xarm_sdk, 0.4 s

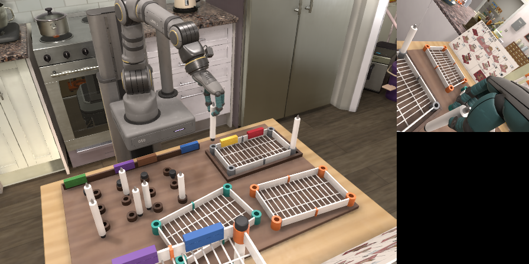R 495 102 200, -1 0 -100, 98 21 -1, 9, tips 13 25 104, 21 47 106, 6 47 105. Base. Camera 1175 -249 663, -75 33 -57, 43 90 -3
arm.set_servo_cartesian([495.3, 102.1, 199.5, -179.6, 0.2, 101.9])
arm.set_gripper_position(97)
arm.move_thumb(12.8, 25.5, 104.3)
arm.move_index(20.7, 47.1, 105.5)
arm.move_middle(5.7, 47.4, 105.3)
base.move(0.0, 0.0, 0.0)

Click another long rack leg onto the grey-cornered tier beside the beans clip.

arm.set_servo_cartesian([479.7, 221.3, 192.8, -179.5, 0.2, 121.2])
arm.set_gripper_position(0)
arm.move_thumb(14.0, 38.9, 100.2)
arm.move_index(18.7, 39.3, 102.7)
arm.move_middle(5.1, 40.4, 102.1)
base.move(-0.1, 0.0, 0.0)
